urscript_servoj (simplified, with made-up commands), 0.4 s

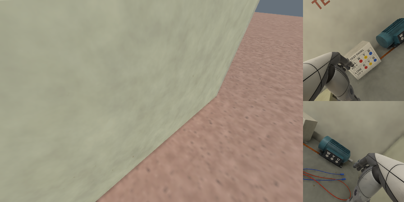R joints 11 8 -5 135 0 -93 11, 552 -271 215, 26 0 -97, 97 0 26, 104, tips 9 -10 133, 25 112 135, 7 113 135, -11 113 131. L joints 14 48 -30 137 9 -82 55, 552 267 214, 26 0 -97, -97 0 -26, 104, tips 9 10 133, 25 -112 135, 6 -113 135, -11 -113 131. Torso joints 693. Base. Camera -1804 -1673 1544, 43 59 -68, 80 -60 -1
right: servoj([0.1874, 0.1382, -0.0836, 2.3633, 0.0045, -1.6303, 0.1942])
right: rq_move(0)
right: set_thumb([0.009, -0.010, 0.133])
right: set_index([0.025, 0.112, 0.135])
right: set_middle([0.007, 0.113, 0.135])
right: set_ring([-0.011, 0.113, 0.131])
left: servoj([0.2373, 0.8339, -0.5185, 2.3979, 0.1641, -1.4277, 0.9518])
left: rq_move(0)
left: set_thumb([0.009, 0.010, 0.133])
left: set_index([0.025, -0.112, 0.135])
left: set_middle([0.006, -0.113, 0.135])
left: set_ring([-0.011, -0.113, 0.131])
set_torso([0.693])
set_base([0.000, 0.000, 0.0000])

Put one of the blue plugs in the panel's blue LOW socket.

right: servoj([0.1867, 0.1378, -0.0850, 2.3659, 0.0028, -1.6313, 0.1944])
left: servoj([0.2352, 0.8352, -0.5171, 2.3998, 0.1641, -1.4270, 0.9521])
set_base([0.056, -0.087, 0.0327])
